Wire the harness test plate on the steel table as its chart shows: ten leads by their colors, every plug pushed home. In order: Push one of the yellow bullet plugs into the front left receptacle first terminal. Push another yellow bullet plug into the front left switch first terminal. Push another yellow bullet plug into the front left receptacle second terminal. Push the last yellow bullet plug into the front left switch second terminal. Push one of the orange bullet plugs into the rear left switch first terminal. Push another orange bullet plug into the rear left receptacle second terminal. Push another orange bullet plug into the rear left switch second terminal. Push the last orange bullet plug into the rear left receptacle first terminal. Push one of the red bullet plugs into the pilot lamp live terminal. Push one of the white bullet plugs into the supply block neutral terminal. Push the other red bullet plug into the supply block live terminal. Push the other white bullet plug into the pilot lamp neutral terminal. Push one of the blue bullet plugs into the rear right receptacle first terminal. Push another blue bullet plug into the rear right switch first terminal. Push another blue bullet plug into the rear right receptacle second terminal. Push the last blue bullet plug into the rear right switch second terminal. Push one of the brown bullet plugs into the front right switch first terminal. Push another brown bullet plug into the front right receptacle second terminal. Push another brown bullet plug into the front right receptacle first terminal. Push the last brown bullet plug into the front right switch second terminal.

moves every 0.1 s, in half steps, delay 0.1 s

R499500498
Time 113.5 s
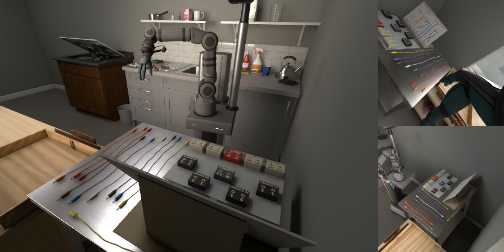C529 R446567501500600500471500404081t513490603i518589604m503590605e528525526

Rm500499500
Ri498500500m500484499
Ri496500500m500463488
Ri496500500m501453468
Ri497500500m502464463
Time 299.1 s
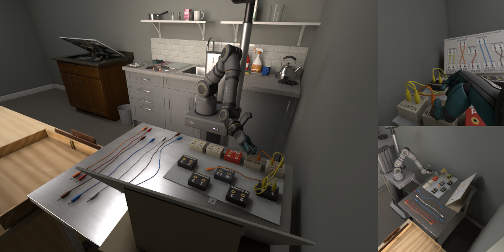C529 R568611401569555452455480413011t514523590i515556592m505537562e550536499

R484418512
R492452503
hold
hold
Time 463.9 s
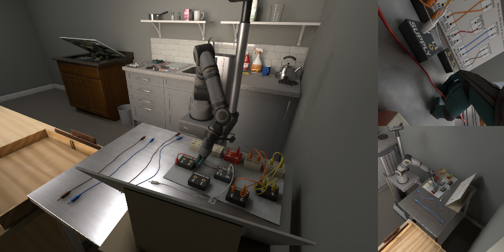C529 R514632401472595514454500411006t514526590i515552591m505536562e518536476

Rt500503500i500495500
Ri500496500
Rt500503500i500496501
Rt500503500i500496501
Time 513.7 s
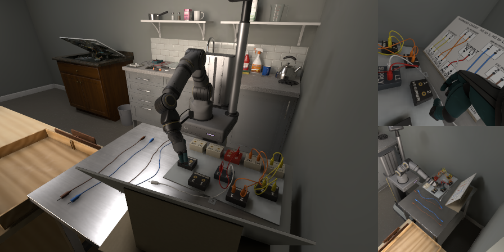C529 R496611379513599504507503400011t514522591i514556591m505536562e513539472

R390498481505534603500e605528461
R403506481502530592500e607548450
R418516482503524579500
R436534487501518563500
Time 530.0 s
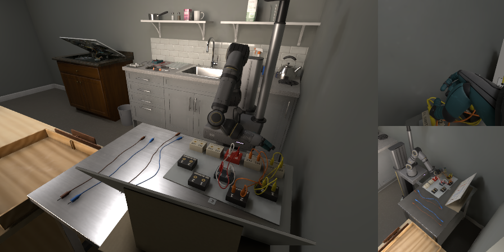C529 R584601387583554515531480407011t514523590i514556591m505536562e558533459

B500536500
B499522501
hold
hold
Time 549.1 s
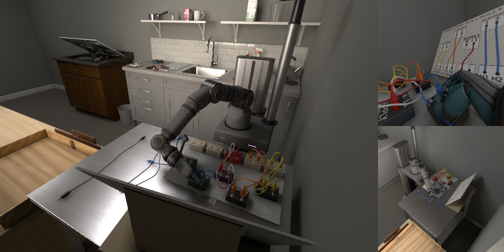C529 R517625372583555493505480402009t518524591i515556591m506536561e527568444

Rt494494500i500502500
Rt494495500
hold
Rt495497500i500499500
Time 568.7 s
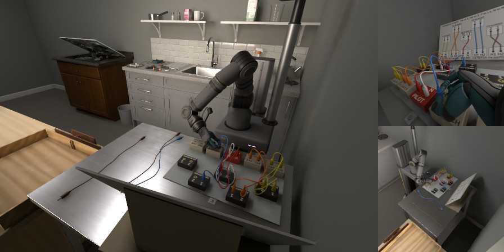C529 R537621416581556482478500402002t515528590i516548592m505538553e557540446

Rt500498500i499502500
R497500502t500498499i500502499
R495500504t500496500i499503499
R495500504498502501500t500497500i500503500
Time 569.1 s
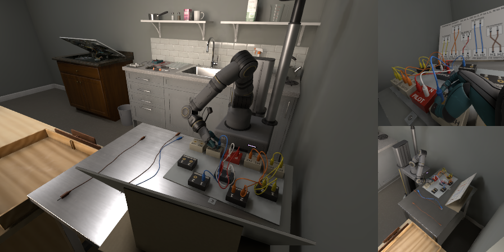C529 R537620417581556482478500402007t515525589i515551591m505538553e557540447

Rt501500500
Rt500501500i500503500m500499504
R499500498500500500500t500501501m500498506
Rm500499506
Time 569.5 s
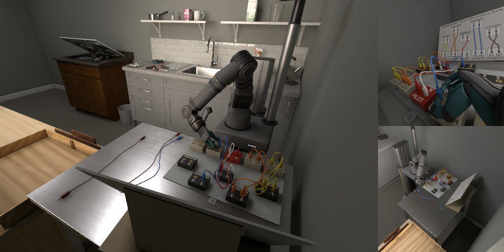C529 R537620417580556481478499403008t515524589i515554592m505537555e557540447

Rm500500505
Rm500501504
R498500501
hold
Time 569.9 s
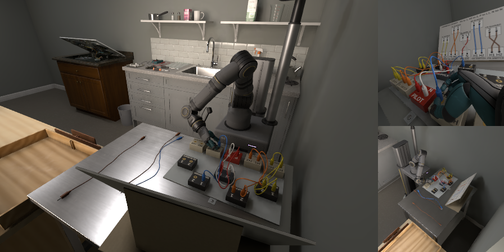C529 R537620417581556481478500402009t515524590i515555591m505537561e557540447

hold
hold
hold
R500498500
R502498499
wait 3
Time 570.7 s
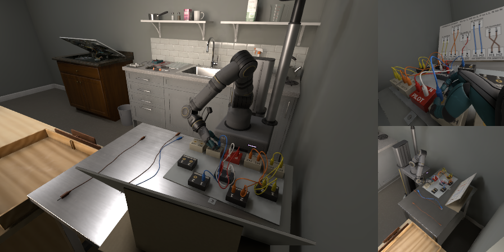C529 R537620417581556481478500402009t515524590i515555591m505537562e557540447

hold
hold
Rt500505500i500495500
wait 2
Ri501495500
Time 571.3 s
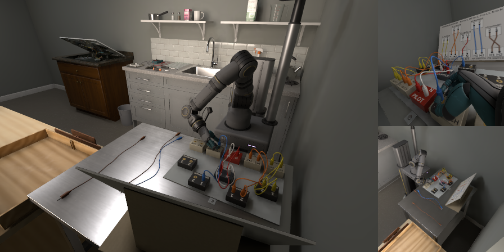C529 R537620417581556481478500402003t515528591i515551592m505537562e557540447

Rt500498499i501498499
Rt500502498i501496498m500500498
Rt501506496i501493496m500500497
Rt501508496i501493496
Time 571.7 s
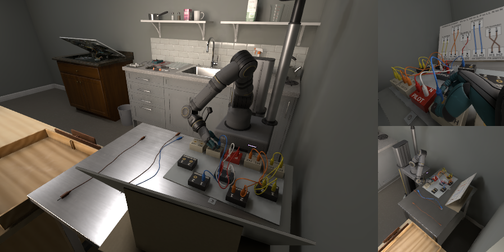C529 R537620417581556481478500402002t515528589i516549591m505537560e557540447

Rt501509496i501492496m500500497
hold
Rt501508497m500500497
hold
Rm500500497
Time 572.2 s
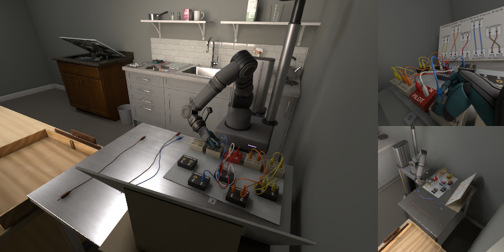C529 R537620417581556481478499402002t515529590i515549591m505537555e557540447

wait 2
Rt502513493i503487492m500501498
R498502501t503517490i504483489
R498504501497500500500t503518490i504483488
R498506501494500502500i504482488
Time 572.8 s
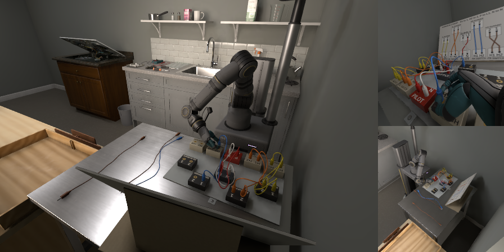C529 R537620416581556481478499402002t515529590i515549591m505538553e557540447

R498506501491500501500
R498508501491500501500t502518489
R500508503491500501500
R501510502491500501500
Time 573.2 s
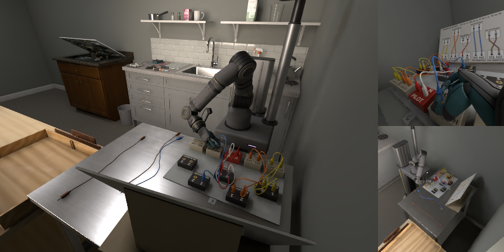C529 R537621417580556478478493403002t516529590i516549591m505538553e555541446

R501510502490500503500e495512489
R501512502490500503500e493512487
R500512503490500503500
R498512501491500501500
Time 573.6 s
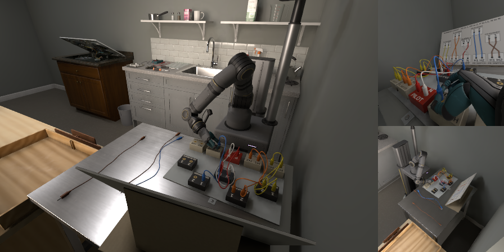C529 R537621416579556475478488403001t517530589i516549591m505538553e554543445

R498512501492502503500
R498512501492502503500
R500512503492500503500
R498512501491500501500e481508501
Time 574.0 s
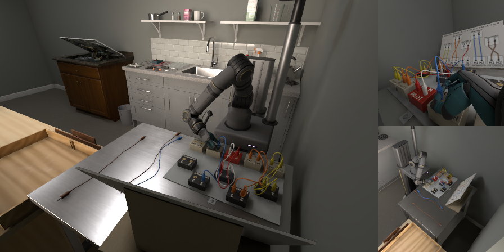C529 R537623416578555472478482404000t519531589i515549591m505538553e553544444

R498510501t498516491i504481487e482504506
R498510501e481500508
Re487500507
hold
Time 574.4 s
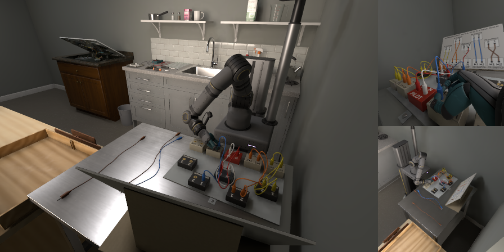C529 R537623416578555471478480404000t519531589i516549591m505538553e550543446

hold
Rt499516490i504481488
hold
hold
R498504501t499508496i502490495
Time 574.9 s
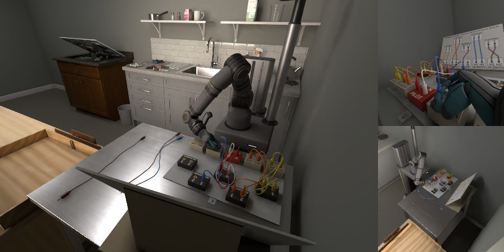C529 R537623416578555471479480404000t519531589i515549591m505538553e550543446

R498500501t499500500i500499500
R498498501500500500500t500499500i500501500
Rt499498500i499501500
Rt500498500i500501499
Rt500497500i500502499
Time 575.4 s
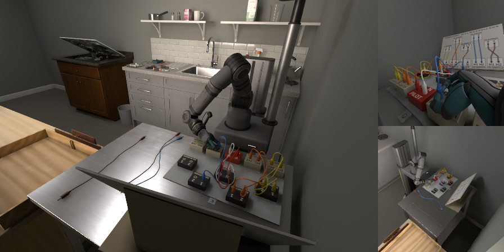C529 R537623417578555471479480404003t519529589i515551592m505538553e550543446

R500500500t498494501i499506500m500499503
Rt497495501i499506500m500500505
Rt496496501i499503500m500500505
Rm500500505
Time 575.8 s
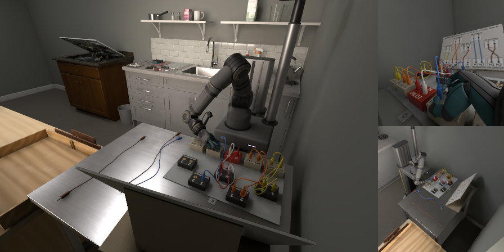C529 R537623417578555471479480404011t517524590i514557592m505538557e550543446

Rm500499504
Rt498499500m500499504
R493492500
R480476500t498499500
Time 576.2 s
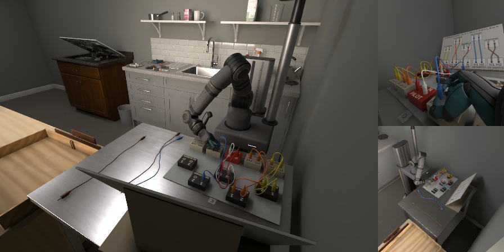C529 R537623417578555471478480404011t515523590i514557591m505537562e550543447

R464444499t498499500
R452406498
R453388499t500500501
R468392501t501500500e531456554
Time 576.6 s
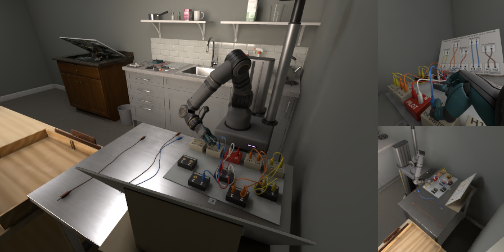C529 R530611416578555471479480404012t514522590i514557591m505537562e553538453

R484418502
R494452499
R497478500
hold
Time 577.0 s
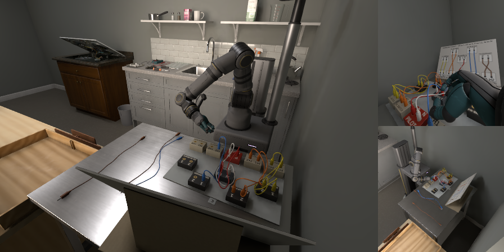C529 R528601416578555471478480404012t515522590i514557591m505537562e556533458

hold
hold
B499501500
B492505500
B478512500
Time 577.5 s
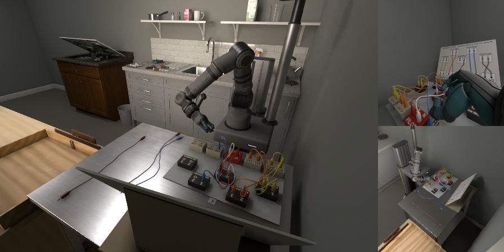C529 R530601417578555471478480404012t515522590i514557591m505537562e557533459

R504498502 B465520500
B458524500
B461523500
B471517500
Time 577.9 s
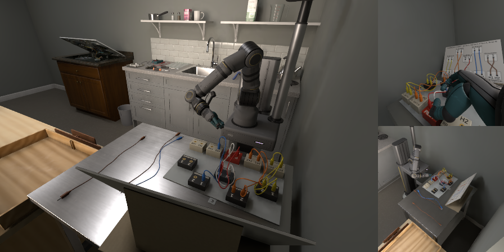C529 R544600426578555471479480404012t515522590i514557591m505537562e571533468

B486508500
hold
hold
hold
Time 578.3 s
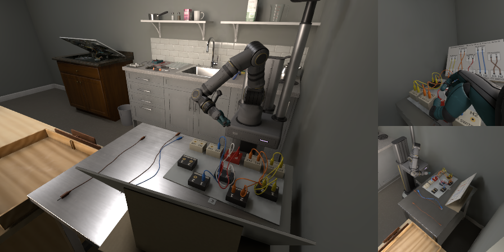C529 R547601428578555471478480404012t515522590i514557591m505537562e575533470

hold
hold
hold
R497492500
R496484501503504500500
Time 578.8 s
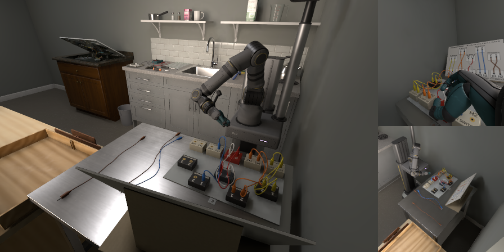C529 R547600428578555471479480404012t515522590i514557591m505537562e575533470

R489474505511510502500
R481468508520518503500
R472472513532528504500
R463482517543536506500
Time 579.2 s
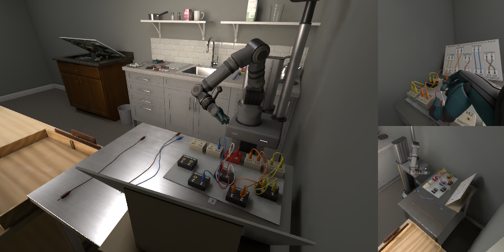C529 R545596429575559470471488405012t515522590i514557591m505537562e579529477

R452490522557548508500
R440496526569558510500
R428496530580570512500
R416494531585578515500
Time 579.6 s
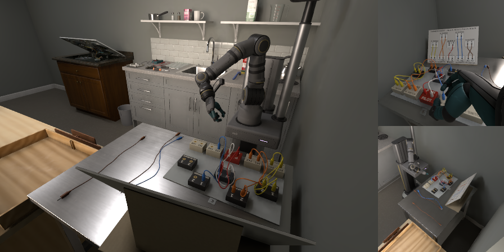C529 R537596434565572474446519418012t515522590i514557591m505537562e583525498

R408492529590584519500
R407490528594584521500
R407494528597586519500
R407498528599586518500
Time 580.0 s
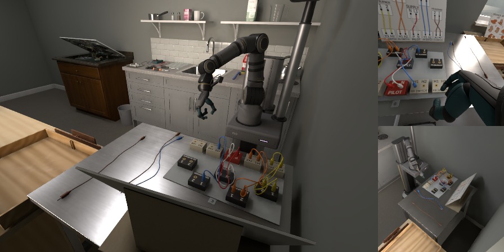C529 R522595439548587489416542466012t515522590i514557591m505537562e584525497

R408500529601586516500
R409502531601586516500
R415504529597582514500
R421508527590576512500
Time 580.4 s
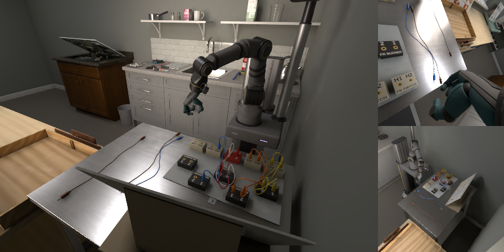C529 R507595445541590516411535531012t515522590i514557591m505537562e579532471

R432524522579566510500
R442546519567556508500
R454580516553544506500
R464606516541534505500
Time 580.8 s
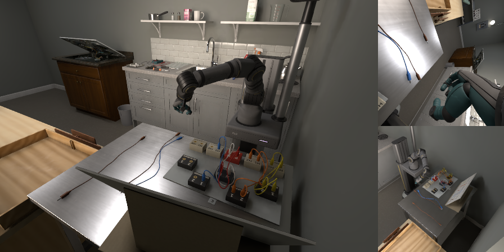C529 R496602449545581537429508570012t515522590i514557591m505537562e566551452

R477618512527524503500
R486614508516514501500
R494592505
R497564502503502500500
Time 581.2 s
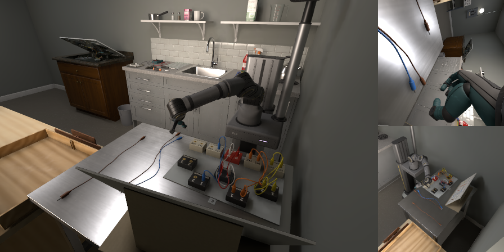C529 R494617450548578541435500576012t515522590i514557591m505537562e559564447

R498536501
R500516500
hold
hold
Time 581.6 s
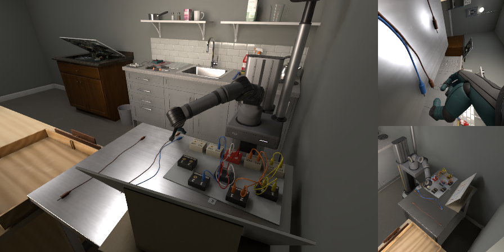C529 R494622450548578541435500576012t515522590i514557591m505537562e558566446

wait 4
R495512496
R488524494500502500500
R483544490
R483552493
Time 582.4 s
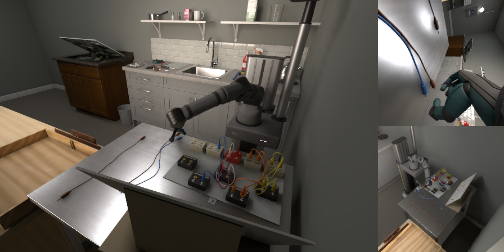C529 R493624449548578541435500576012t515522590i514557591m505537562e556569446

R493552497
R504540505t500502500i500497500
R509526506t500505500i501495500
R506514505500500500500
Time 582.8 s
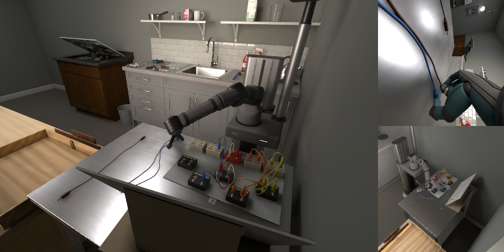C529 R492632449548578541435500576011t515523590i514555592m505537562e555572446

Ri501495500
R501504502i500495500
Rt500501500
Rt500502500i500495500
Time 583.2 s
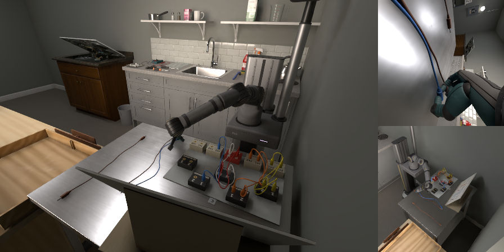C529 R492633450548578541435500576004t515527590i515550591m505537562e555572446

Rt500500499i500498499
Rt501506497i502493496m500500498
Rt502512494i503488493m500500497
Rt502513494i503488493
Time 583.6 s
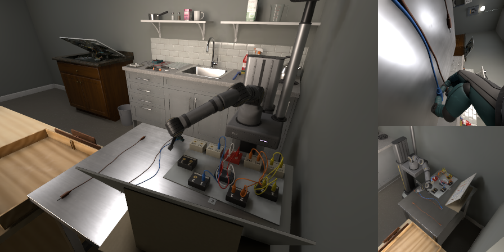C529 R492633450548578541436500576002t514528589i515548590m506537561e555572446

Rt502514493i503487493m500500497
R500502500i503486493m500500497
hold
Ri503486492m500500497
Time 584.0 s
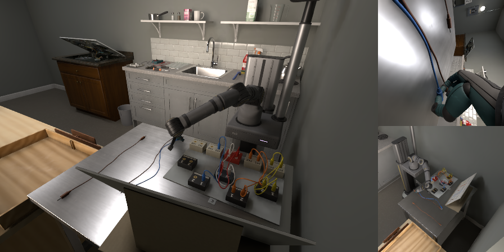C529 R492633450548578541435500576002t514528590i515548591m506537558e555572446

hold
R500494500
R500480500m500500498
R500448500
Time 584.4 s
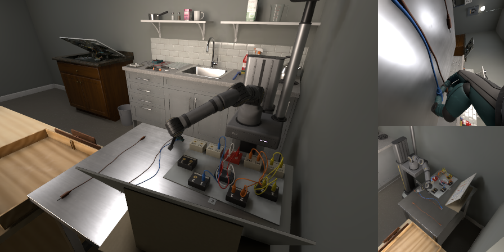C529 R492631450548578541435500576002t515528590i515548591m506537554e555572446

R500408500t501511495i502490494m500501498
R500360500t501506497i501494497
R500316500498500501500m500501499
R498282501491500509500t501508496i502493496
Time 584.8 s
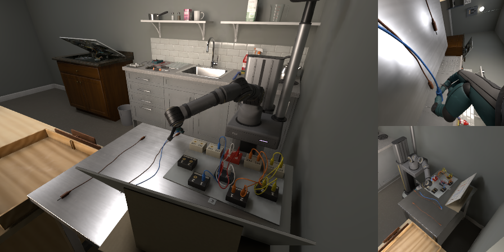C529 R492614449548578541435500576003t515528590i515548591m506538553e557564448

R502264503484500519500t501509496i502491495
R500270497470500534500t501511495i502490494
R496296484456500552500t501512494i501488493
R485338462440498568500t502513493i501487492
